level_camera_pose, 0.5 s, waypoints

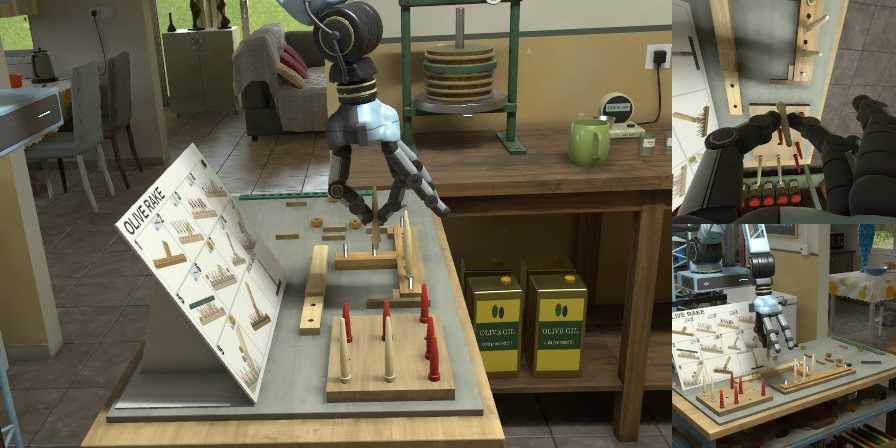R 43 372 1080, 11 99 0, 99 -11 -3, 3, tips 0 -15 175, 30 95 176, 0 12 178, -30 103 174. Base. Camera 565, -2 34 94, 100 5 0
R511593520511599500599489497003t500500500i500500500m500500500r500500500 B500500500

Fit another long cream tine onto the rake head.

R525587566511599500599489497000t500530483m500454468r500505497
